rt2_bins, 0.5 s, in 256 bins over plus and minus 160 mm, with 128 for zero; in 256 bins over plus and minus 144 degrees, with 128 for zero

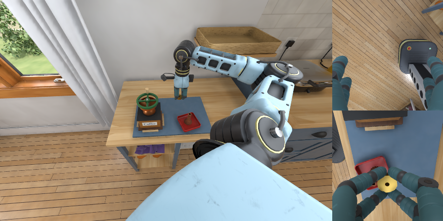R 365 -421 969, 0 -1 -100, 71 -71 1, 1, tips 19 -9 130, 19 8 130, -19 8 130, -19 -8 130. L 328 373 1045, 0 0 -100, 0 -100 0, 112, tips 19 66 131, 19 -66 131, -19 -66 131, -19 66 131. Base. Head -46 50. Camera 106 -56 1378, 45 -46 -76, -72 -70 0

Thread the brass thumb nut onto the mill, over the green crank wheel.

0 177 194 161 128 128 161 255 128 128 128 128 128 128 128 128 128 128 128 128 128 128 128 128 128 128 0 128 128 128 128 128 128 128 128 128 128 128 128 128 128 128 128 128
